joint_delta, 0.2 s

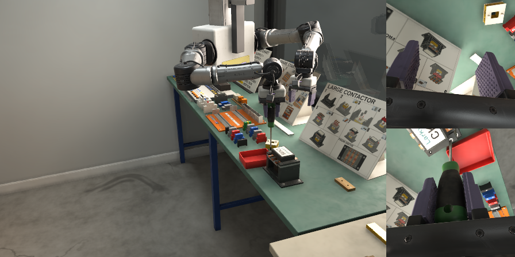R joints 89 49 -84 90 89 -95 -95, 574 -303 262, 0 0 -100, -69 -72 0, 31. L joints 102 -3 -106 65 109 -77 -18, 572 -106 258, 1 -6 -100, -99 -13 0, 75. Torso joints 392. Base. Camera 1372 -1295 763, -73 55 -40, 63 78 -7

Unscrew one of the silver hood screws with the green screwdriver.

R492497512498493494800469 L500500500499500500500500 B500500500
